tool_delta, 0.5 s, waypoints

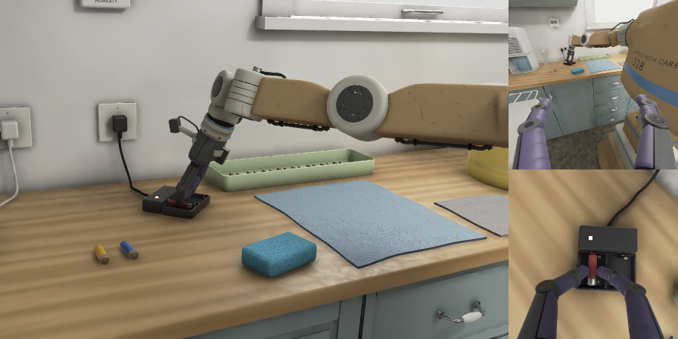R -122 378 1036, -39 91 11, 28 0 96, 11, tips 0 -15 145, 0 13 146. L 353 193 246, -23 23 94, 97 1 24, 126, tips 0 75 146, 0 -74 147. Camera 411, 1 29 96, 100 -4 0

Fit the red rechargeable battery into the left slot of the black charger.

R501500499500500500492t500505501i500497501 L500500500500500500500
